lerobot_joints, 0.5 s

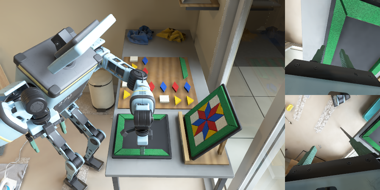R joints 149 72 -77 129 -57 112 -103, 332 -317 251, 0 0 -100, 20 98 0, 110. L joints 114 -3 -75 59 75 -98 90, 586 -42 51, 0 0 -100, -52 86 0, 49. Torso joints 329. Base. Camera 927 -615 988, -38 64 -67, 86 51 0
{"right_j1.pos": 148.9, "right_j2.pos": 71.7, "right_j3.pos": -77.3, "right_j4.pos": 129.2, "right_j5.pos": -57.5, "right_j6.pos": 112.5, "right_j7.pos": -103.4, "right_grip.pos": 100, "left_j1.pos": 114.1, "left_j2.pos": -2.9, "left_j3.pos": -75.3, "left_j4.pos": 58.6, "left_j5.pos": 75.0, "left_j6.pos": -98.5, "left_j7.pos": 90.5, "left_grip.pos": 44, "t1.pos": 328.7, "forward.pos": 0.0, "left.pos": 0.0, "turn_left.pos": 0.0}

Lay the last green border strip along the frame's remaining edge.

{"right_j1.pos": 148.9, "right_j2.pos": 71.8, "right_j3.pos": -77.2, "right_j4.pos": 129.2, "right_j5.pos": -57.5, "right_j6.pos": 112.5, "right_j7.pos": -103.5, "right_grip.pos": 100, "left_j1.pos": 110.7, "left_j2.pos": 13.2, "left_j3.pos": -71.4, "left_j4.pos": 77.9, "left_j5.pos": 75.3, "left_j6.pos": -102.8, "left_j7.pos": 103.8, "left_grip.pos": 44, "t1.pos": 328.7, "forward.pos": -0.2, "left.pos": 0.1, "turn_left.pos": 0.0}
